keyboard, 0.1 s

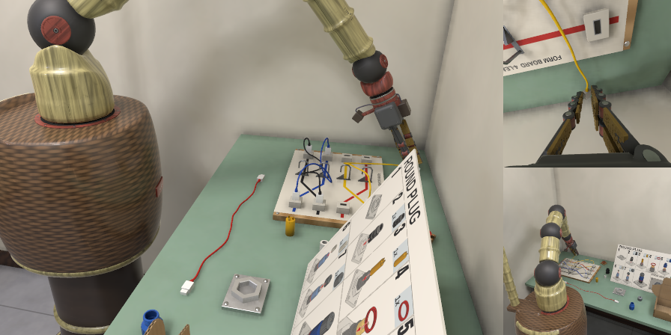R 422 483 1003, 47 87 -14, 37 -5 93, 17. Camera 531, 0 45 89, 100 0 0

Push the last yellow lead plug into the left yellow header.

> a2 r8 s1 i1 e3 j2 x17
